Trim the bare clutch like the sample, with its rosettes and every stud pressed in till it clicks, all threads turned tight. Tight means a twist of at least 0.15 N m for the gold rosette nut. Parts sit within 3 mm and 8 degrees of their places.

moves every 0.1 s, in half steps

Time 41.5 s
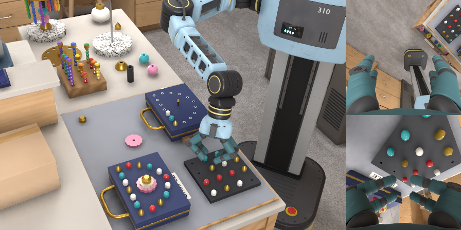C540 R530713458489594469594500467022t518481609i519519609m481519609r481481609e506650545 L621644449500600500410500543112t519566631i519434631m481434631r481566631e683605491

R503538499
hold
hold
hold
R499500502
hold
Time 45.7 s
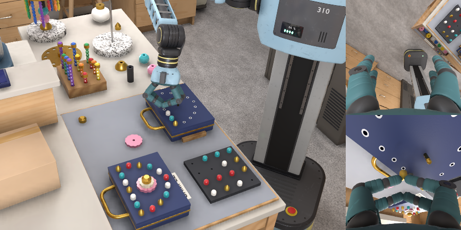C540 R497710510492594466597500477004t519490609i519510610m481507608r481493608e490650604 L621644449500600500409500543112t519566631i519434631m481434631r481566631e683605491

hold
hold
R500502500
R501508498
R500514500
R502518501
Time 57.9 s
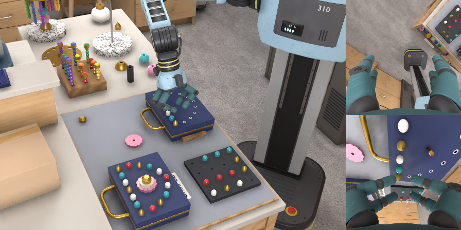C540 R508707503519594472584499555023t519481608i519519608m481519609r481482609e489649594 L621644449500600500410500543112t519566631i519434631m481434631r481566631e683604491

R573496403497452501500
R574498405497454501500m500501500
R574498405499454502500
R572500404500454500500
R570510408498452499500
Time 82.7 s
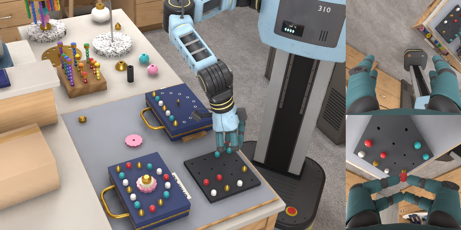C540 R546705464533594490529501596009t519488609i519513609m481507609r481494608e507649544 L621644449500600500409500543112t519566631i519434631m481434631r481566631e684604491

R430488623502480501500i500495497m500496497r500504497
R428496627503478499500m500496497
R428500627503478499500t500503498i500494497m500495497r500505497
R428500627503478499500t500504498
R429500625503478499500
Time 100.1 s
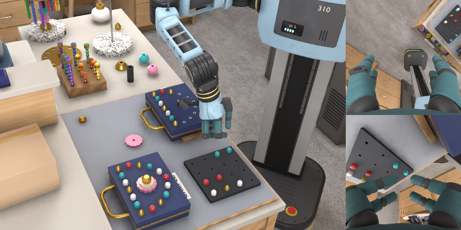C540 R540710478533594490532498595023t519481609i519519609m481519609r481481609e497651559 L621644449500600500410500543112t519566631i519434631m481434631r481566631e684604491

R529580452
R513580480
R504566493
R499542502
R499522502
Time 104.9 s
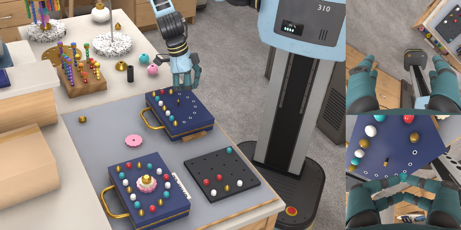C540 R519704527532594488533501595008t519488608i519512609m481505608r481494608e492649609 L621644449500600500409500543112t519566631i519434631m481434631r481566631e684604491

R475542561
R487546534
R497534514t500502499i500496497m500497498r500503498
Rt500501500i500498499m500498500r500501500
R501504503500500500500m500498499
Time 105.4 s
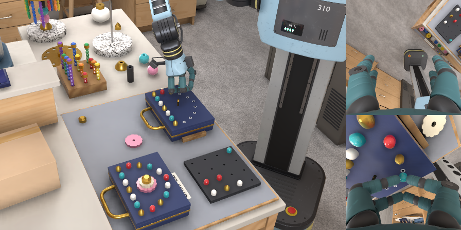C540 R516712534532594489532500595009t519488609i519512609m481506609r481493608e494649616 L621644449500600500409500543112t519566631i519434631m481434631r481566631e683604491

Rr500502499
Ri500497498
hold
R502502501
R503506499
R503512499
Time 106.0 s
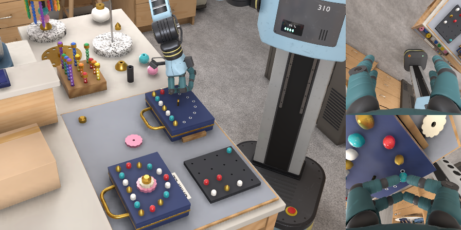C540 R516712534533594489532500595009t519487609i519512609m481506609r481493609e494649616 L621644449500600500409500543112t519566631i519434631m481434631r481566631e683604491

R502516501
R502516501
hold
hold
hold
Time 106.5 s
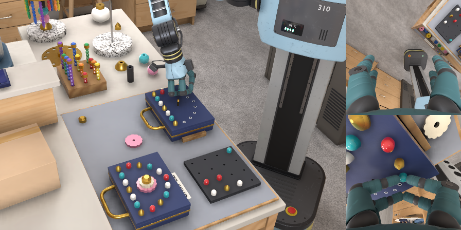C540 R516715534532594489532500595008t519487609i519512609m481506609r481493609e494649616 L621644449500600500409500543112t519566631i519434631m481434631r481566631e683604491

Rt500503498i500495497m500496497r500504497
R501500503t500508494i500489492m500490491r500511491
R501498503t500513489i500482484m500483483r500517483
R501500503t500514488i500480481m500481480r500519481
R501516503t500511492i500484487m500485486r500515486
R501532503t500507495i500488491m500489490r500511491
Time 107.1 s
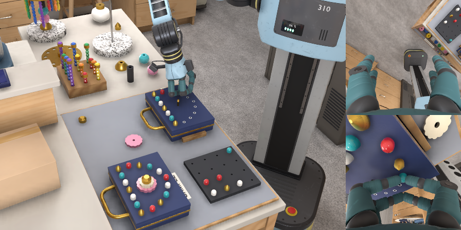C540 R516715534532594489532500595005t519489607i519510607m481504607r481495607e494649616 L621644449500600500409500543112t519566631i519434631m481434631r481566631e683604491

R501534503t500508494i500487490m500487489r500512489
Rt500511493i500484488m500485486r500515486
Rt500512492i500482486m500483482r500517483
Rt500514490i500481484m500481479r500519480
Rt500515488i500479481m500479475r500521476
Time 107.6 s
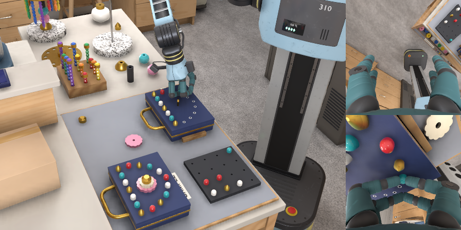C540 R516716534530595489532501595005t518489605i519510605m481504607r481495607e494649615 L622644449500600500409500543112t519566631i519434631m481434631r481566631e683604491

Rt500517486i500478478m500478472r500522473
R500516504t500509494i500487491m500486488r500513488
R500502504t500499500i500501500m500501500r500499500
R501482503t500498500i500502500m500502500r500498500
R503460499t500496500i500504500m500504500r500496500
R512444477t500493501i500507501m500512500r500489500
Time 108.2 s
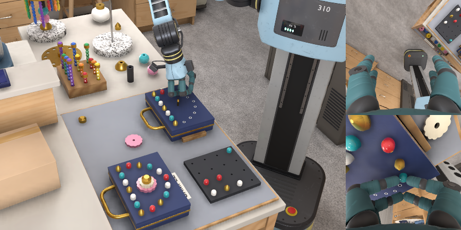C540 R516714534532594489532500595011t518486606i519513605m481507608r481492608e494649616 L621644449500600500409500543112t519566631i519434631m481434631r481566631e683604491

R530444441t500494502i500507503r500489501
R547460405t500498502i500504503m500509501r500491501
R555478380t500500502i500502503e470500370 Le497500501
R558490370t500500501e479496357
R558496370
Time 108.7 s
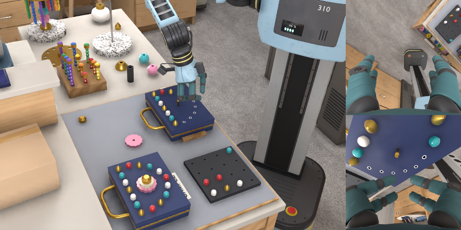C540 R524707516533594490532499595022t518481609i519519609m481518609r481481609e489649596 L621644449500600500409500543112t519566631i519434631m481434631r481566631e683604491

R560498371m500501500
R562498370
R561498369
R561500369497502501500
R559500368
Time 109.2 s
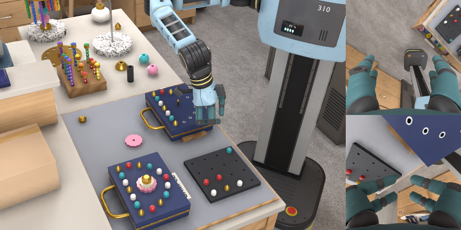C540 R536706489533594490532499595022t518481609i519519609m481519609r481481609e493649567 L621644449500600500410500543112t519566631i519434631m481434631r481566631e683604491

R561498369
R561498369
R561498369497502501500
R559508373
R555524375
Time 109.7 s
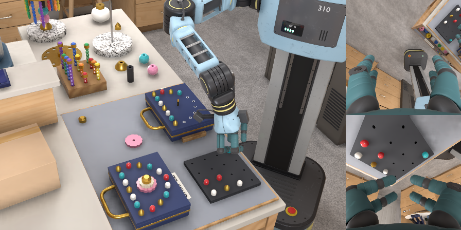C540 R548706464533594490532499595022t518481609i519519609m481519609r481481609e510651541 L621644449500600500409500543112t519566631i519434631m481434631r481566631e684604491

R546548398
R531572431
R517582464
R505576487
R499558497
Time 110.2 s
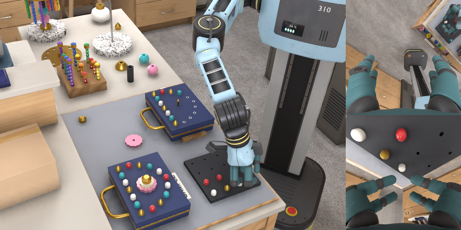C540 R556718447533594490532499595022t518481609i519519609m481519609r481481609e529657529 L621644449500600500409500543112t519566631i519434631m481434631r481566631e684604491

R497534501497502501500
hold
hold
hold
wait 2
R500498504
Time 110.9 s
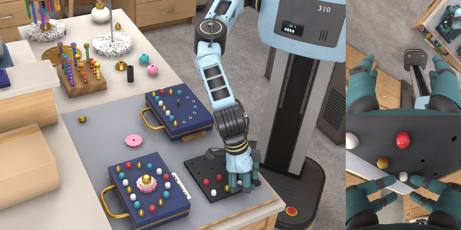C540 R555724447532594489533500594022t518481609i519519609m481519609r481481609e530659529 L621644449500600500409500543112t519566631i519434631m481434631r481566631e684604491

hold
hold
R500498504
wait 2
R498500504t500505500i500495500m500495500r500505500
R497504505
Rt500505500i500495500m500495500r500505500
Rt500505500i500495500m500495500r500505500
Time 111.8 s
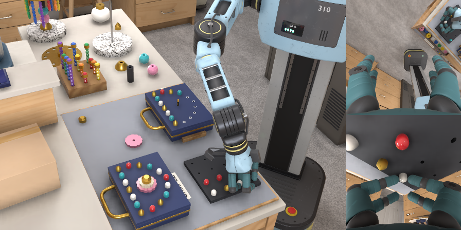C540 R555724447532594488533500594013t518486609i519515609m481515609r481485609e529660529 L621644449500600500409500543112t519566631i519434631m481434631r481566631e684604491

Rt500505500i500495500m500495500r500505500
Rt500499500i500501500m500495500r500505500
Ri500501500m500495500r500505500
Rm500495500r500505500
Rm500495500r500505500
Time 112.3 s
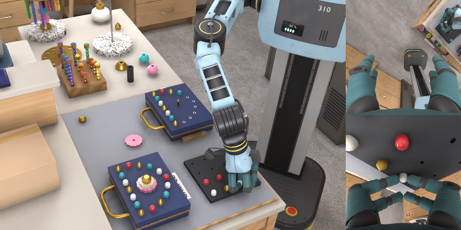C540 R555724447532594489533500594011t518486609i519514609m481509609r481492609e529660529 L621644449500600500409500543112t519566631i519434631m481434631r481566631e684604491

Rt500501499i500499499m500499499r500500499
Rt500503498i500496498m500498497r500502497
Rt500504498i500494497m500496496r500504496
Rm500496496
Rm500497498
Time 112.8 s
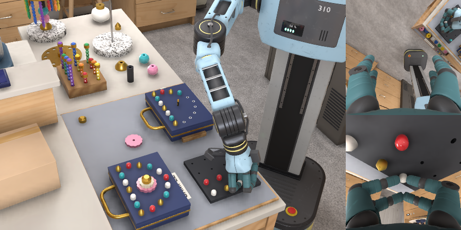C540 R555724447532594489533500594009t518487608i519512608m481506608r481494608e529660529 L621644449500600500409500543112t519566631i519434631m481434631r481566631e684604491

R500492504t500502500i500498499m500499499r500501499
R500480504t500501500i500499500m500499500r500501500
R501458503
R499436506i500498499
R495410518500498500500t500501500i500498499m500498499r500502499
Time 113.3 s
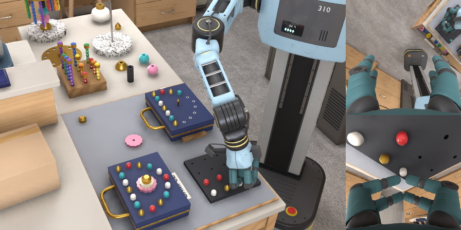C540 R555721447532594488533500594007t518488608i519511608m481507608r481493608e528657529 L621644449500600500409500543112t519566631i519434631m481434631r481566631e684604491

R487398534500496500500t500502499i500497499m500497498r500503498
R475412566500492500500t500504501i500497502m500497501r500503501
R464440596501490498500t500504501i500497502e402464571
R456470621501488498500t500504501i500496501
R453488631501488498500t500501500i500500501m500498499r500501499
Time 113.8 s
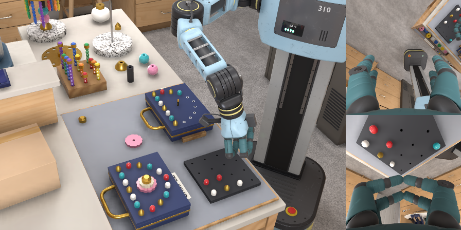C540 R551704458532594489530501596000t518492609i519508609m481506610r481494610e511649540 L621644449500600500409500543112t519566631i519434631m481434631r481566631e684604491

R455496626503488499500t500501499i500497498m500495496r500505496
R470498588503490499500t500501499r500505497
Rt500503498i500496497m500493495r500507496
Rt500501499i500498499m500496497r500504497
hold
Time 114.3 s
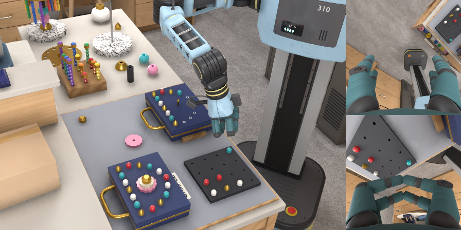C540 R544703476533594491524501597000t518494608i519506608m481506610r481494610e500648553 L621644449500600500409500543112t519566631i519434631m481434631r481566631e683604491

Rm500497497r500503497
hold
R502498501i500499499r500503498
R507498486t500498500i500502499m500501498r500499498
R515498463t500492500i500508500m500509499r500491499
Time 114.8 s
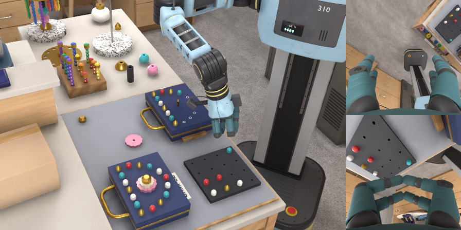C540 R544703476533594492523500597000t518493608i519507608m481507609r481494609e500648553 L621644449500600500410500543112t519566631i519434631m481434631r481566631e684604491

R525500434500504500500t500489501i500512501m500514500r500485500
R534500412500506500500t500490501i500511501
R542504396499510502500
R543510390497510501500r500497500
R540534401497512501500
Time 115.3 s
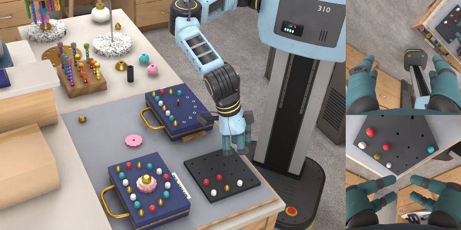C540 R551704458533594492527499596023t518481609i519519609m481520609r481479609e514649537 L621644449500600500409500543112t519566631i519434631m481434631r481566631e683604491

R531562422497510501500
R519582451497510501500r500501500
R508586475497508501500m500499500
R502576492
R500562500497504501500
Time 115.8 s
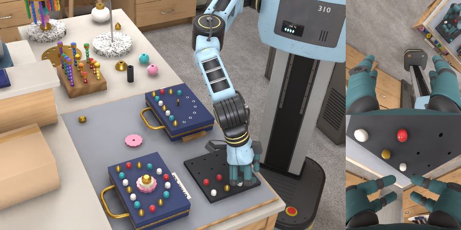C540 R555719447533594490532499595023t518480609i519520609m481520609r481480609e529657529 L621644449500600500410500543112t519566631i519434631m481434631r481566631e684604491

R499538502
R499520502
hold
hold
hold
R502502505t500505500i500495500m500495500r500505500
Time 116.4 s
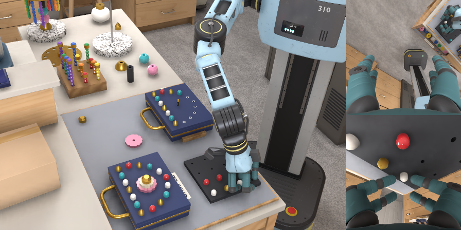C540 R555724447532594488533500594023t518480609i519520609m481520609r481480609e530659529 L621644449500600500409500543112t519566631i519434631m481434631r481566631e684604491

R501504507
Rt500505500i500495500m500495500r500505500
Rt500505500i500495500m500495500r500505500
Rt500505500i500495500m500495500r500505500
Rt500499500i500495500m500495500r500505500
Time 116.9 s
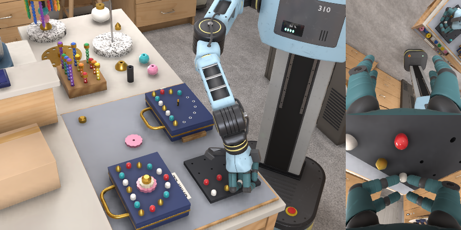C540 R555724447532594488533500594010t518487609i519513609m481512609r481487609e529659529 L621644449500600500409500543112t519566631i519434631m481434631r481566631e684604491

Ri500501500m500495500r500505500
Ri500501500m500495500r500505500
Rm500495500r500505500
Rt500501499i500498499m500499498r500501498
Rt500503499i500495498m500498497r500502497
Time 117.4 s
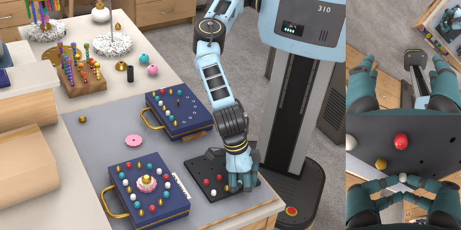C540 R555724447532594488533500594011t518486609i519513609m481507610r481493610e529659529 L621644449500600500409500543112t519566631i519434631m481434631r481566631e684604491

Rt500504497i500493496m500496495r500504495
Rm500495496
Rt500504498i500494497r500504497
R498492504t500503499i500495498m500497498r500503498
R498480504t500502500i500497499m500499500r500501500
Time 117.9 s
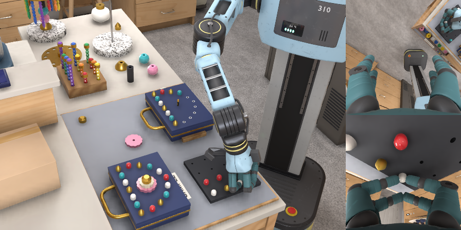C540 R555724447532594489533500594008t518487608i519511608m481506607r481494607e529659529 L621644449500600500409500543112t519566631i519434631m481434631r481566631e684604491

R501458503i500498499
R500436504t500502499m500499500
R496410516500498500500
R489398535500496500500
R477412567500494500500i500497498
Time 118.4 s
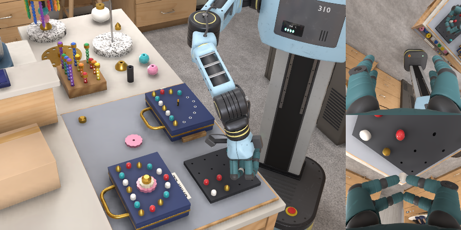C540 R555711449532594488533500595009t518487609i519512609m481506608r481493608e524653531 L621644449500600500409500543112t519566631i519434631m481434631r481566631e684604491

R465440599500490500500i500496497m500498498
R456468621501488498500t500503498i500495497m500497498r500503498
R453486631503486499500
R452496633503486499500i500494496m500496497r500504497
R452500633503486499500t500504498
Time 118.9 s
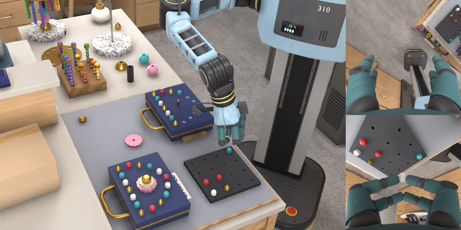C540 R546703471533594490526501597008t518487609i519511609m481506608r481494608e503649549 L621644449500600500409500543112t519566631i519434631m481434631r481566631e684604491

R452500633503486499500r500504497
R452500633503486499500m500496497e445496616
R454500634503486499500i500494496e454496616
R454500634503486499500e465496619
R454502634503486499500
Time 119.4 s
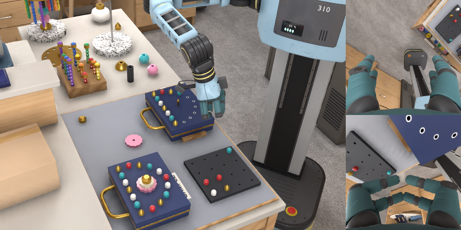C540 R536703498533594493517501599008t518487609i519511608m481506608r481494607e491648574 L621644449500600500409500543112t519566631i519434631m481434631r481566631e683604491

R452500633503486499500
R453502631503486499500
R454504629503488499500
R461518615503490499500
R467530595503492499500
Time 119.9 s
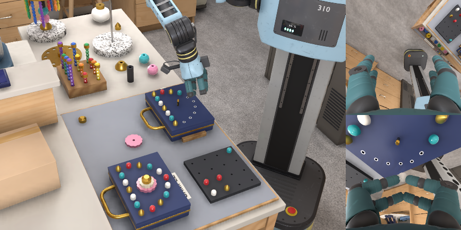C540 R526704521534594495509502600008t518487609i519511608m481506608r481494607e490649601 L621644449500600500409500543112t519566631i519434631m481434631r481566631e683604491

R478542565
R488546537
R496534516t500503499i500496498m500498499r500503499
Rt500502499i500497499m500499500r500501500
hold
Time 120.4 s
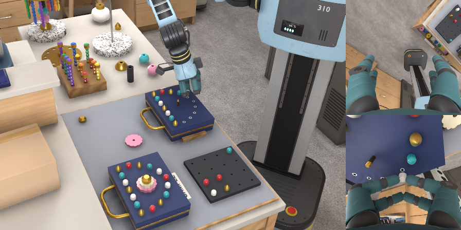C540 R522712532535594498506500600008t519487609i519511609m481506608r481494608e491650608 L621644449500600500409500543112t519566631i519434631m481434631r481566631e683604491

hold
hold
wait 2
R503500499
hold
R503500499
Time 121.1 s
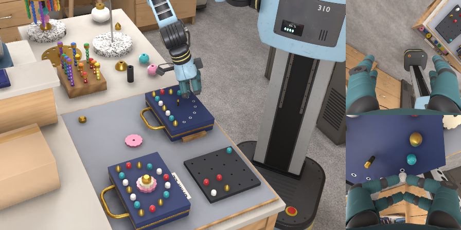C540 R523712532535594498506500600009t519487609i519512609m481506608r481493608e491650608 L621644449500600500409500543112t519566631i519434631m481434631r481566631e683604491

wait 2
R502502501
R502508501
R502514501
R502518501
R502514501499500502500
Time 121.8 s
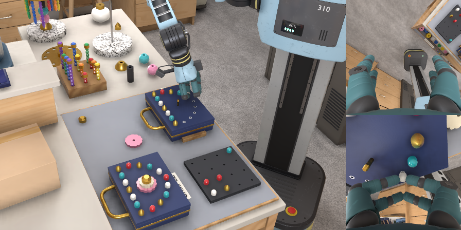C540 R523714532535594498506500600009t519487609i519512609m481506608r481493608e491650608 L621644449500600500409500543112t519566631i519434631m481434631r481566631e683604491

hold
Ri500496498r500502499
Rt500502499m500497498r500503498
Rt500503499i500495498
Ri500495497m500496497r500504497
Rt500508495i500488491m500489491r500511491
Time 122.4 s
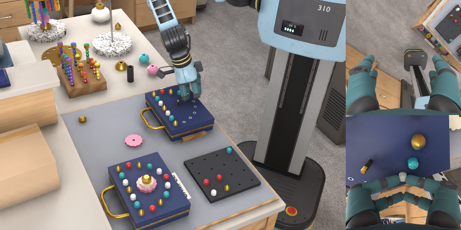C540 R523715532534594497506501600007t518488608i519511608m481506608r481494608e491650608 L621644449500600500409500543112t519566631i519434631m481434631r481566631e683604491

R502500501t500514489i500480481m500482482r500518482
R502498501t500518483i500476471m500478472r500522472
Ri500476473r500522473
R500508500t500516485i500477474m500479475r500521475
R501526503t500514488i500479479m500481480r500519480
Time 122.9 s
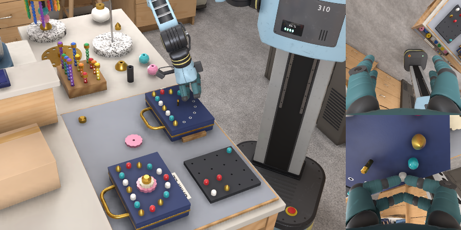C540 R523715532534594497506500600004t519489607i519509607m481504607r481496606e491650608 L621644449500600500409500543112t519566631i519434631m481434631r481566631e683604491

R501534503t500512491i500482483m500484484r500516485
R501534503t500511492i500483486m500485486r500515487
Rt500513491i500481484m500483483r500517483
Rt500514490i500479483m500481480r500519480
Rt500515488i500477480m500479476r500521476
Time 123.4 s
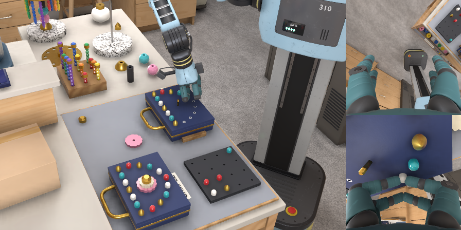C540 R523716532531595497506501600005t518489605i519510605m481504607r481495607e491650607 L622644449500600500409500543112t519566631i519434631m481434631r481566631e683604491

Rt500517486i500476477m500478473r500522473
R499524502t500513491i500480484m500482481r500518481
R499512502t500505497i500492495m500493494r500507494
R499496502t500499500i500501500m500501500r500499500
R500472500t500497500i500503500m500503500r500497500
R503452490t500495500i500505500m500505500r500495500
R513444457500502496500t500491502i500509502m500512501r500488501
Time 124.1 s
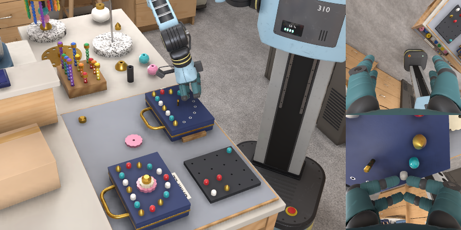C540 R522713531533594497506500600011t518485606i519513605m481508608r481492608e491650607 L621644449500600500409500543112t519566631i519434631m481434631r481566631e683604491

R523450420501506498500t500496502i500506503
R531468388501510498500m500508501r500492501e484494384
R533484371500512500500t500500501i500501502e492492368
R534494364500514500500m500502500
R534498364497514501500r500499500
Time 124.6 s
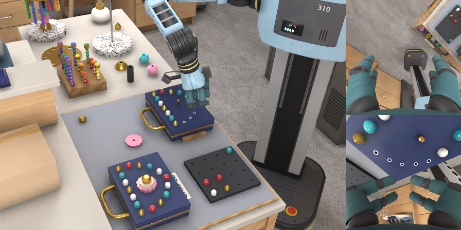C540 R527706512534594497511499599022t518481608i519519608m481519609r481481609e489649585 L621644449500600500409500543112t519566631i519434631m481434631r481566631e683604491

R534498364497514501500
R535500363497514501500
R535500363497516501500
R533500362497516501500
R533500362497516501500
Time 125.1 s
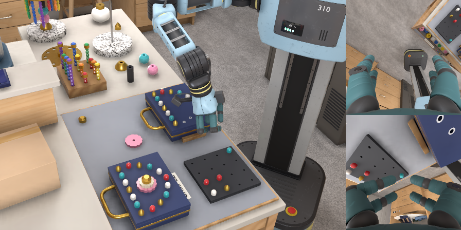C540 R535706481534594494522499598022t518481609i519519609m481519609r481481609e497650559 L621644449500600500410500543112t519566631i519434631m481434631r481566631e683604491

R532502364497516501500
R532516368496514503500
R528534380496514503500
R522560410496512503500
R514580447
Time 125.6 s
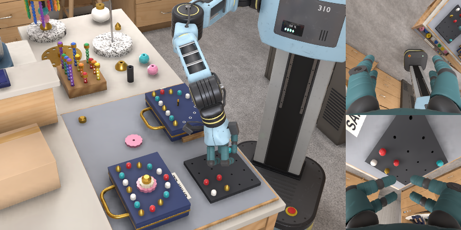C540 R541711455533594490531499595022t518481609i519519609m481519609r481481609e515653537 L621644449500600500409500543112t519566631i519434631m481434631r481566631e684604491

R506582476
R499570493
R498544499
R498522504499502502500
hold
